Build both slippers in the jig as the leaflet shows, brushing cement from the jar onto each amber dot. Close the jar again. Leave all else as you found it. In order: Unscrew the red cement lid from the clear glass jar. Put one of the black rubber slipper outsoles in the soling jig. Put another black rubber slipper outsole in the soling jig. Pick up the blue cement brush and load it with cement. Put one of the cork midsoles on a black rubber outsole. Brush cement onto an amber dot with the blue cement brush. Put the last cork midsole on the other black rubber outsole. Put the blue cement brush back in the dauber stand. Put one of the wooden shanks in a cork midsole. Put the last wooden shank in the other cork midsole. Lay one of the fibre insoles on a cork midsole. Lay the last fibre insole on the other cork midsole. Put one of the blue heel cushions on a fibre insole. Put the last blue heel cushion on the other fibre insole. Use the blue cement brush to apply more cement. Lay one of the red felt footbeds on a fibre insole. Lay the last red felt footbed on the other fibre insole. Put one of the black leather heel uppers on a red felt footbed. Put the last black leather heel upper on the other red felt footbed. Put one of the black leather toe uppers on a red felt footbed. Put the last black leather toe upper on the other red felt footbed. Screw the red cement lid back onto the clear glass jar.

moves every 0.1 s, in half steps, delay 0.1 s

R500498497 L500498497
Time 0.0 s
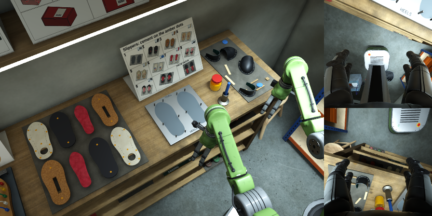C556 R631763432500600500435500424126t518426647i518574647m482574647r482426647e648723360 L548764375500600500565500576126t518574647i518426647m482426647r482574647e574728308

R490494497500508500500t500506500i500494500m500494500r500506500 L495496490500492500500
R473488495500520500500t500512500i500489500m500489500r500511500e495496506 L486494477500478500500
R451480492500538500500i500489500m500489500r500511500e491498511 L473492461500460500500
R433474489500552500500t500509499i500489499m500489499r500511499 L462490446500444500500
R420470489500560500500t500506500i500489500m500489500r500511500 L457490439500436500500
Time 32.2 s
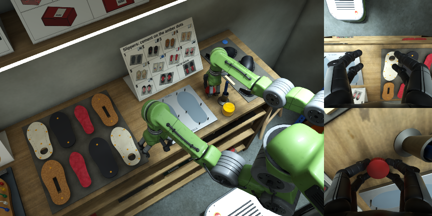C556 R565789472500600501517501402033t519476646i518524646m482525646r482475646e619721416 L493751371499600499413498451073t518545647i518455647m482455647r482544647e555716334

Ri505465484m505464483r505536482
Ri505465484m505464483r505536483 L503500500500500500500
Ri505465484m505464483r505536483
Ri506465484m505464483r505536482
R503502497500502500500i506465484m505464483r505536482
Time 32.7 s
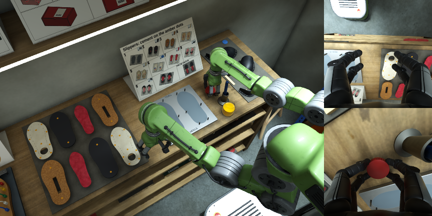C556 R565790472500600501517501402033t519476646i518524646m482525646r482475646e619721416 L493750371500600501414500449073t518545647i518455647m482455647r482544647e555716334

R504506498498502499500i506465484m505464483r505536482
R504508498i506465484m506464483r505536482
R503506500i506465484m506464483r505536482
R503504497i506465484m506464483r505536482 L503498500
R503502497i506465484m506464483r505536482
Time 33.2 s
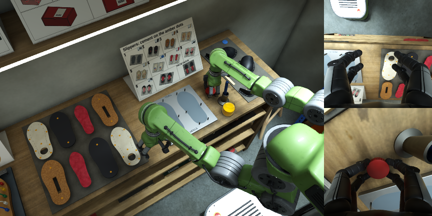C556 R565791472500600500517500401033t519476646i518525646m482525646r482475646e619721416 L493750371500600501414500449073t518545647i518455647m482455647r482544647e555716334

R503504497i506465484m506464483r505536482
R503504500i506465484m506464483r506536482
R503504500i506465485m506464484r506536483
R503506500i506465484m506464483r506536483
R503508500i506465484m506464483r506536483
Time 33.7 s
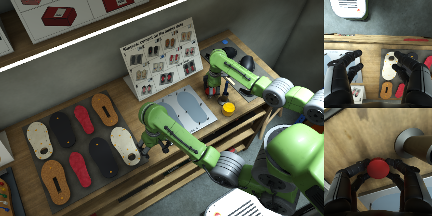C556 R565792472500600500517500401033t519476646i518525646m482525646r482476646e619721416 L493750370500600501414500449073t518545647i518455647m482455647r482544647e555716334

R503500500i506465484m506464483r506536483
Ri506465484m506464483r506536483
Ri506465484m506464483r506536483
Ri506465484m506464483r506536483
Ri506465484m506464483r506536483
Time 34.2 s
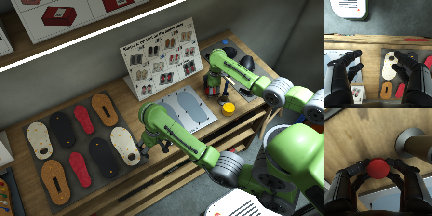C556 R565792472500600500517500401033t519476646i518525646m482525646r482476646e619721416 L492750371500600501414500449073t518545647i518455647m482455647r482544647e555716334

Ri506465484m506464483r506536483
R503500497t499521492i503470488m503469487r503531487 Lt500502500i500498500m500499500r500502500
Rt499509497i502487496m502486496r502514496 Lt500507500i500493500m500493500r500508500
Rt500499500i500500501m500500501r500500501 Lt500512500i500488500m500489500r500512500
Rt500499500i500501500m500501500r500499500 Lm500490500
Rt500499500i500501500m500501500r500499500
